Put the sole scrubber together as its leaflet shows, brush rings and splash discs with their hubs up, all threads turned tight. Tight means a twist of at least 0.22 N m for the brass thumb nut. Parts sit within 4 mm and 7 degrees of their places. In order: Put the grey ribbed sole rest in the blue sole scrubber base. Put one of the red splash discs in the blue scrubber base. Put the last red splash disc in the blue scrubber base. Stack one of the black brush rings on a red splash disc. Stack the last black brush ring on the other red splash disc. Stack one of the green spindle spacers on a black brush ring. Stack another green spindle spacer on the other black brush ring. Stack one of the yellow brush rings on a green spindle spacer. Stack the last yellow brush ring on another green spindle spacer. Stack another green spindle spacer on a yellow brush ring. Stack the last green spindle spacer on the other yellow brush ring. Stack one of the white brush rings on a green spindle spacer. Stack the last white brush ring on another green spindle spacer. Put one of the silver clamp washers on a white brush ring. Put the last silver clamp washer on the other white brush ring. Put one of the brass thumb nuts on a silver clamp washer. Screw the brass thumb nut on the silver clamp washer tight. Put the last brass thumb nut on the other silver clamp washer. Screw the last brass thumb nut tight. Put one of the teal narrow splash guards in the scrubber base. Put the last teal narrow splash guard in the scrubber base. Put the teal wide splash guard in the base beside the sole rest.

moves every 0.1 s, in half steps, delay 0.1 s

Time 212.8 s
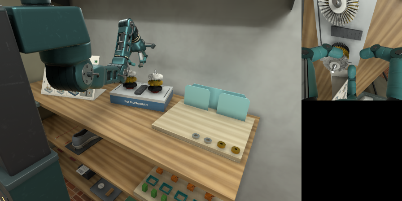C527 R491581514503600502433503425040t500470636i524514635m476514635e467574458

R575538433499520497500
R572552441496518499500
R569560444496518499500
R564560440499518497500
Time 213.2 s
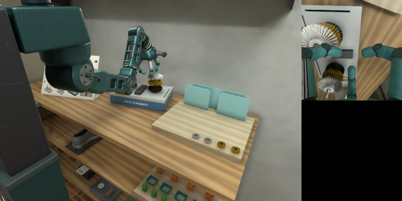C527 R507591500504600500423503436044t500470637i526515636m474515636e475585450

R560556434498518499500
R557548425498520499500
R554540420500522500500
R552536414499522502500
